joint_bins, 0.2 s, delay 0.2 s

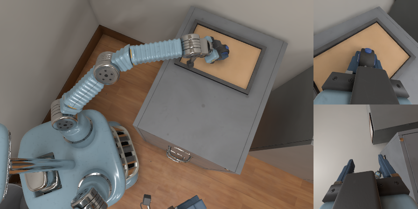R joints -15 -31 -13 128 140 6 -77, 463 -296 191, 99 15 0, 0 0 -100, 74. L joints -4 46 18 44 -44 52 16, 798 190 44, 73 -2 -69, -2 -100 0, 36. Torso joints 185. Camera 394 -142 961, 7 23 -97, 94 -34 -1

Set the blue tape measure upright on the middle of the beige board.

128 128 128 128 128 128 128 200 128 127 126 132 127 125 132 47 128
